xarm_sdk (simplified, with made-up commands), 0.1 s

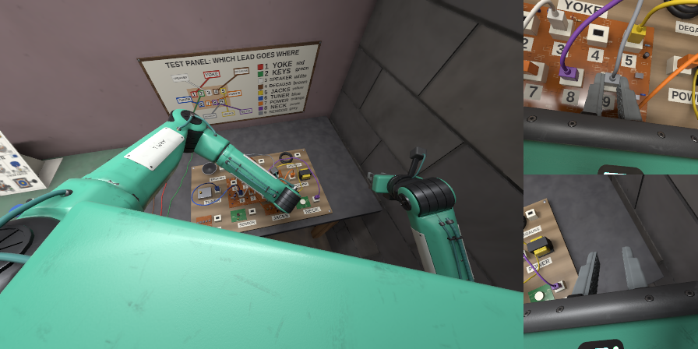R 500 -304 239, 70 0 -71, 10 -99 10, 30. L 490 31 49, 58 25 -78, 38 -92 0, 17. Base. Camera 123 12 736, 52 11 -85, 20 -98 0
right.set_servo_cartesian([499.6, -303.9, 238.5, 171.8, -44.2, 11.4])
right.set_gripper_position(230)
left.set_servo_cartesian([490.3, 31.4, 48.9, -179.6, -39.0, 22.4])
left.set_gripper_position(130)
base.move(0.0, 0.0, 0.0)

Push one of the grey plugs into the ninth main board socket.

right.set_servo_cartesian([499.3, -303.9, 238.6, 171.8, -44.2, 11.5])
left.set_servo_cartesian([490.2, 31.2, 50.0, -179.6, -39.1, 22.4])
left.set_gripper_position(230)
